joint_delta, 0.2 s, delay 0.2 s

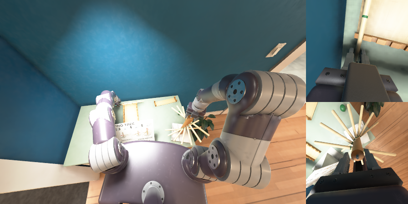R joints 6 -3 33 120 0 30 -166, 330 -216 332, 1 0 -100, -33 -94 0, 47. L joints 24 87 15 36 4 29 -103, 573 414 33, 21 6 -98, -94 -25 -21, 23. Torso joints 808. Base. Camera 15 7 933, 57 4 -82, 8 -100 0

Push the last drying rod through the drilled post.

R501500500500500500500500 L500536482473500507501500 B500500500
